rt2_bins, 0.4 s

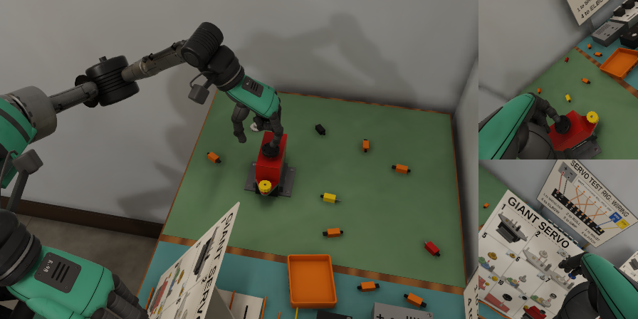R 486 -104 1053, 0 0 -100, 100 0 0, 96, tips 15 -12 123, 21 106 124, 4 106 125, -13 107 122, -28 104 102. L 594 362 936, 0 1 -100, -100 -1 0, 29, tips 15 -16 124, 15 -77 125, 7 -43 74, -10 -40 66, -21 -39 59. Base. Camera 727 -358 1645, -16 67 -72, 98 22 -1

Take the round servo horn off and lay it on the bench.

0 128 128 128 128 128 128 0 128 128 128 128 128 128 128 128 128 128 128 128 128 128 128 128 128 120 128 128 128 179 128 128 128 128 128 128 128 128 128 128 128 128 128 128 128 128 128 128
